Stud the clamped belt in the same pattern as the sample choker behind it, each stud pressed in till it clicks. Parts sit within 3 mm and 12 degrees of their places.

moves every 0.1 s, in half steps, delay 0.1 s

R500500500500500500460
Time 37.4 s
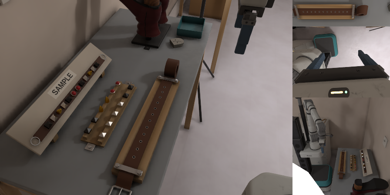C545 R554582383501600499523501597110e576493298

R496502502500504500460
R490506502500508500460
R479514508500518500500
R468524511500528500460
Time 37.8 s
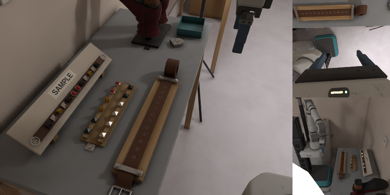C545 R553583384501600499529500596091e576493300

R455534517500536500460
R441542521500540500460
R433548523501542502460
R430550524501540502463
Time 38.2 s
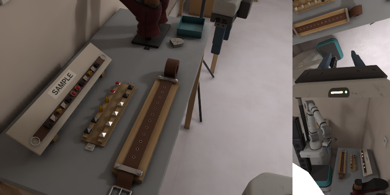C545 R542591388501600499554500584055e572495308

R430550524501540502500
R428550525500540500500
R428550525501542502500
R430550524501542502500
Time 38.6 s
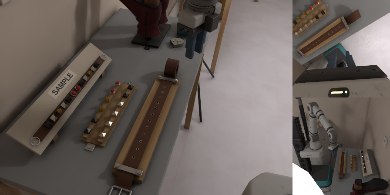C545 R527602393501600499575500566027e564498320

R430550524501542502500
R430552524498540501500
R430552524501540502500
R430550524501540502500
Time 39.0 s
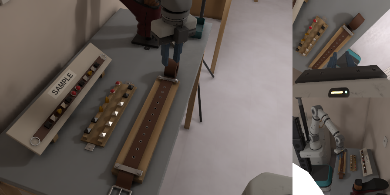C545 R515611397501600499589500545027e557502328

R430548524501542502500
R430550524500542500500
R431552524500540500500
R431550524501540502500
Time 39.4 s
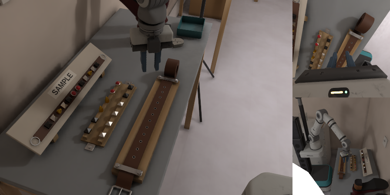C545 R499622403501600500599499514027e544512340

R440550522501540502500
R449548519501542502500
R462544513501540502500
R476536509501538502500
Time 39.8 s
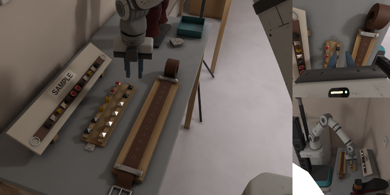C545 R488632407500600500599500485027e535521346

R488526503500532500500
R495516503500522500500
R498508501501512502500
hold
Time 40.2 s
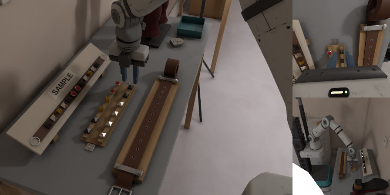C545 R486636407500600500595500468027e533523348

R502500499500502500500
hold
hold
R500508496
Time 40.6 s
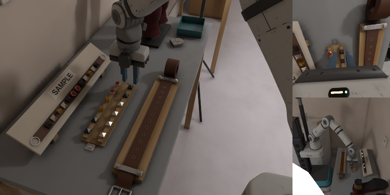C545 R486636407500600500595500467027e533523348

R499516494
R499524494
R501526497
R502522499
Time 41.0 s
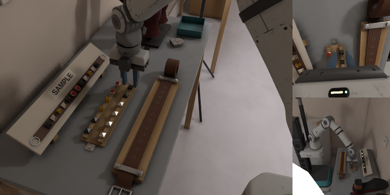C545 R486641406500600500595500467027e532525349

R500516500
hold
hold
hold
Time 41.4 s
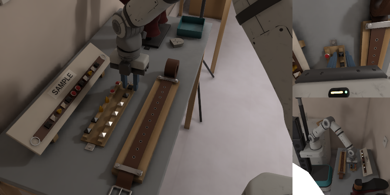C545 R486643406500600500595500468027e532526349

R500500500500500500473
hold
hold
hold
hold
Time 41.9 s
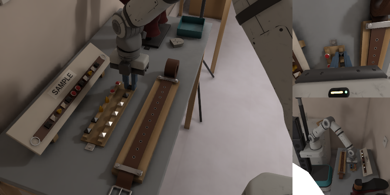C545 R486643406500600500595500468015e532526349

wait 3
R502490499
R504480500
R515468499
R531464501
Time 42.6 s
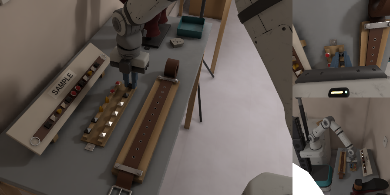C545 R487640406500600500595500468015e533524348

R560466500
R588476503
R605494501
R603506502
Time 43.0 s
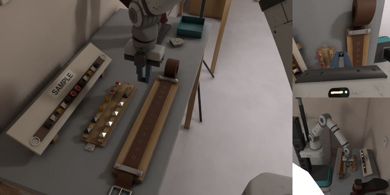C545 R500635407500600500595500468015e540519346

R578518501
R549522501
R522518501
hold
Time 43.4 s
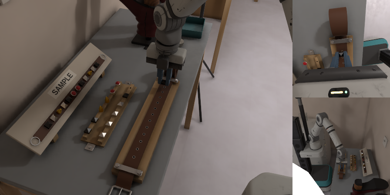C545 R514639407500600500595500468015e547516347

hold
hold
R500502500
R500506500
R500508500
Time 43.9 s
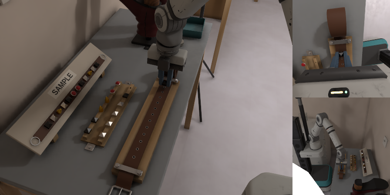C545 R515639407500600500595500468015e547516347

R500510500
R500510500
R500510500
hold
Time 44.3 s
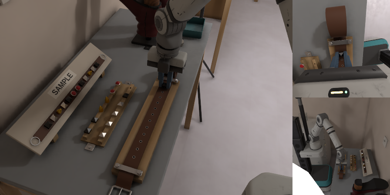C545 R515641407500600500595500468015e547517348

hold
hold
R500500500500500500512
hold
hold
